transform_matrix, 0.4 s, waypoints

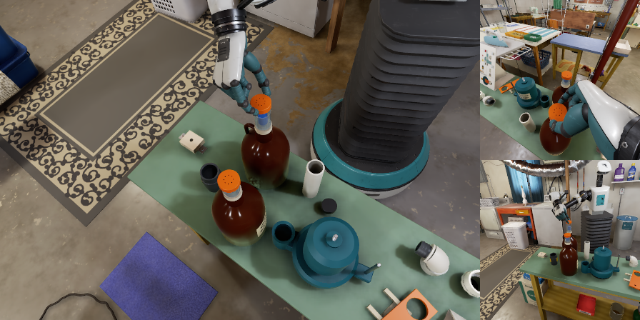R 536 -418 320, 15 52 -84, 96 -28 0, 23, tips 15 20 124, 15 71 125, 7 45 63, -10 42 56, -22 41 51. Base. Camera 923 -320 817, -44 -19 -88, -21 97 -11
matrix: 0.238 0.959 0.155 0.536 0.807 -0.284 0.518 -0.418 0.540 0.001 -0.842 0.320; gripper: 0.023; thumb: 0.015 0.020 0.124; index: 0.015 0.071 0.125; middle: 0.007 0.045 0.063; ring: -0.010 0.042 0.056; little: -0.022 0.041 0.051
base: 0.000 0.000 0.000

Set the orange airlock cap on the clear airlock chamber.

matrix: 0.239 0.959 0.153 0.537 0.807 -0.284 0.518 -0.416 0.540 0.000 -0.842 0.302; gripper: 0.008; thumb: 0.016 0.040 0.120; index: 0.017 0.052 0.120; little: -0.021 0.041 0.051
